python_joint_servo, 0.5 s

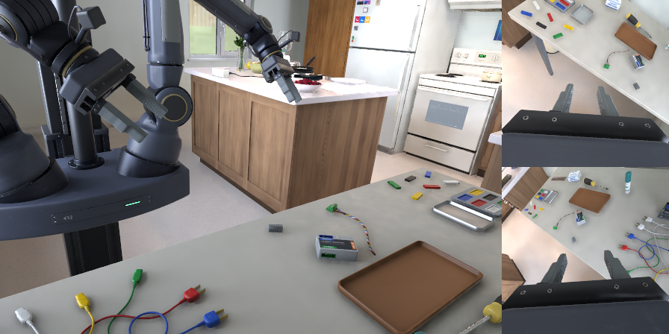R joints -16 7 21 121 6 20 171, 381 48 263, 39 64 -66, 65 -70 -29, 66. L joints 84 -19 -6 117 45 58 97, 192 527 238, 62 18 -76, 46 -87 16, 42. Torso joints 517. Camera 917 -122 409, -76 53 -38, 56 83 5
right.servo_j([-0.273, 0.123, 0.369, 2.114, 0.097, 0.346, 2.986])
right.gripper.move(0.066)
left.servo_j([1.469, -0.327, -0.101, 2.038, 0.786, 1.015, 1.694])
left.gripper.move(0.042)
torso.move(0.517)

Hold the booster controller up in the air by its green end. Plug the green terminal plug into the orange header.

right.servo_j([-0.709, 0.397, -0.012, 1.977, 0.136, 0.183, 2.967])
left.servo_j([1.453, -0.268, 0.218, 2.043, 0.618, 0.773, 1.998])
